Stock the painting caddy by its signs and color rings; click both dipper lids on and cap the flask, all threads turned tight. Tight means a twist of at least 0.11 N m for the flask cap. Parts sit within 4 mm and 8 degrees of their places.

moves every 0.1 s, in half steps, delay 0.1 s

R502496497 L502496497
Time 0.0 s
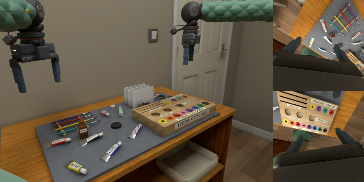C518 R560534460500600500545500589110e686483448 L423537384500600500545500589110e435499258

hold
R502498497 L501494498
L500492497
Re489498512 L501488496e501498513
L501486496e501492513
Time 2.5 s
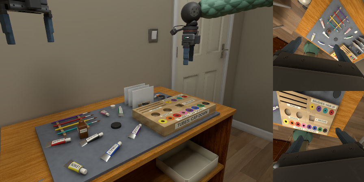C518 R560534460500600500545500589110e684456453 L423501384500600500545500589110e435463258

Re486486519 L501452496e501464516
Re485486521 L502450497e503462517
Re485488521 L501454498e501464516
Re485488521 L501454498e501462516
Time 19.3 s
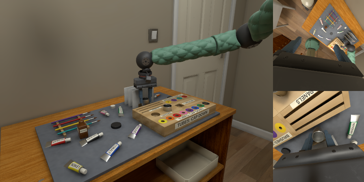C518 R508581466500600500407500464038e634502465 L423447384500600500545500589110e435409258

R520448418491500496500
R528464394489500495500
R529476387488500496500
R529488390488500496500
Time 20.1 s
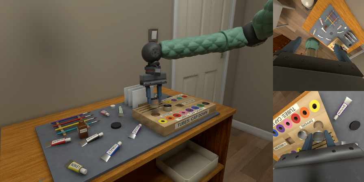C518 R517575431505599487407500464038e638503463 L423447384500600500545500589110e435409258

R504524488
R501514498
R501502498
hold
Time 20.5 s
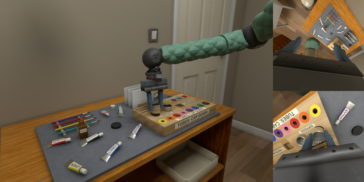C518 R518579430505599487407500463038e638505463 L423447384500600500545500589110e435409258

hold
R500502497
R500506497
R501510496
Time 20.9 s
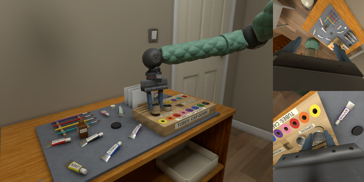C518 R518580430505599487407500463038e638505462 L423447384500600500545500589110e435409258

R501510496502500501500
R500508497
R501506498
R501504498503500500500
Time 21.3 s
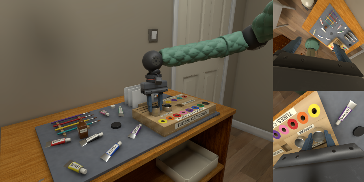C518 R517582430505599487407500463038e638506462 L423447384500600500545500589110e435409258

R501504498506502502500
R500504497512500504500
R502506497515500506500
R502504494515500506500
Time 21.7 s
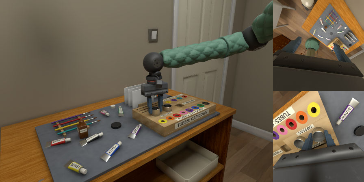C518 R518584430502600494407500464038e638507462 L423447384500600500545500589110e435409258

R502502494514500505500
R501500496508500503500
hold
hold
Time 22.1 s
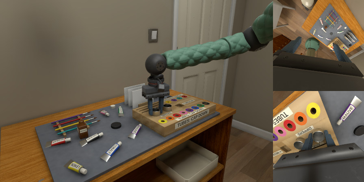C518 R518585429500600500407500464038e638507461 L423447384500600500545500589110e435409258

hold
R501496498500500500510
hold
hold
hold
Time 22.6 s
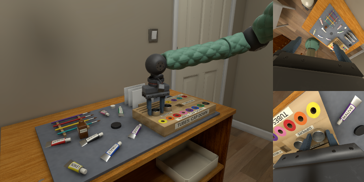C518 R518585429500600500407500464048e638507461 L423447384500600500545500589110e435409258

hold
hold
R500478497
R496460495
R475456489502498501500
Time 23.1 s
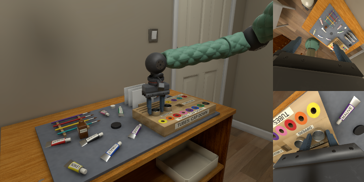C518 R517581429500600500407500464048e638506462 L423447384500600500545500589110e435409258

R450464483500496500500
R425472474500496500500
R408480470501494498500
R399484465501494498500
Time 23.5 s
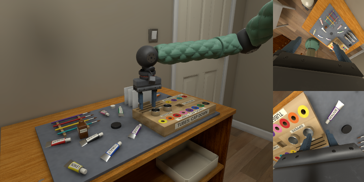C518 R503575425500600500408500461048e625512460 L423447384500600500545500589110e435409258

R396484466500494500500
R400484467502494501500
R402484468502492501500
R399484465500492500500
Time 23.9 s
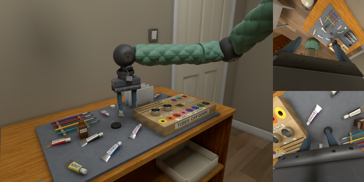C518 R482573419500600500410501456048e603519455 L423447384500600500545500589110e435408258

R397484464499494502500
R397488464502494501500
R398492467502494501500
R404496469500494500500
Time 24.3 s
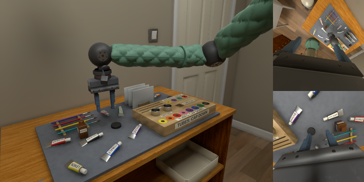C518 R460571412500600500412501452048e582522448 L423447384500600500545500589110e435408258

R410500471499494502500
R425510474
R441518479502496501500
R465526487
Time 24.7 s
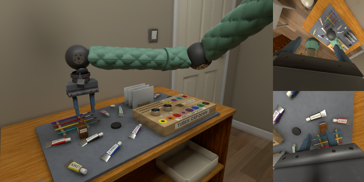C518 R444574407501600500414500449048e566523441 L423447384500600500545500589110e435408258

R483526493
R498518496
hold
hold
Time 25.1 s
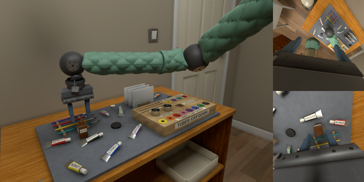C518 R442578406500600500414500449048e564524439 L423447384500600500545500589110e435408258

R500496497
R500500497500500500495
R500518497
R502538497
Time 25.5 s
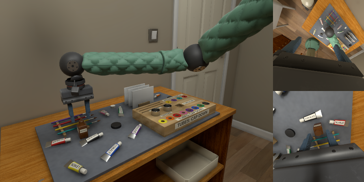C518 R441580406500600500414500449043e564525438 L423447384500600500545500589110e435408258

R502546497
R501540498
R500532497
R501524498
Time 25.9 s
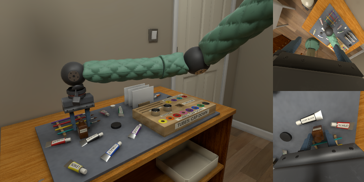C518 R441589406500600500414500449043e565527436 L423447384500600500545500589110e435408258

R502510497500500503500
R502502497
hold
hold
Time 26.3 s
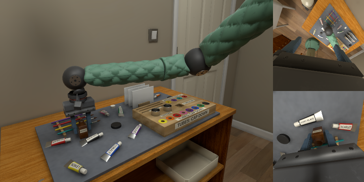C518 R442591406499600500414499449043e566528436 L423447384500600500545500589110e435408258

R500496497500500500460
R500496497500500500460
R501496498500500500460
R501496498500500500466
R501492498
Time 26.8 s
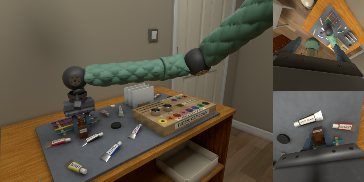C518 R442591406499600500414499449034e565528436 L423447384500600500545500589110e435408258

R501476498
R504458498
R518444506500498500500
R539442514498498499500
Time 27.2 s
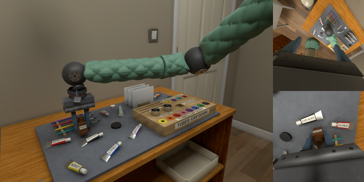C518 R443584407499600500414499448034e566526438 L423447384500600500545500589110e435408258

R565448526497498500500
R584460534494498501500
R595468543494498501500
R600474543494498501500
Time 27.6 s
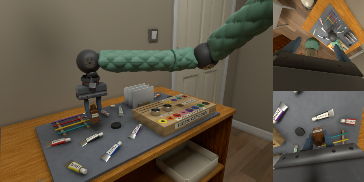C518 R458576414498600497415497447034e582523448 L423447384500600500545500589110e435408258

R601480542494498501500
R599482541494498501500
R598484539494496498500
R599484541494496498500
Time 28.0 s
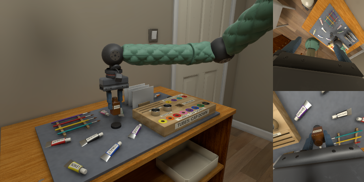C518 R479572423498600493416494446034e603517457 L423447384500600500545500589110e435408258

R601484542494498501500
R600486543494498501500
R600486543494498501500
R599484541494498501500
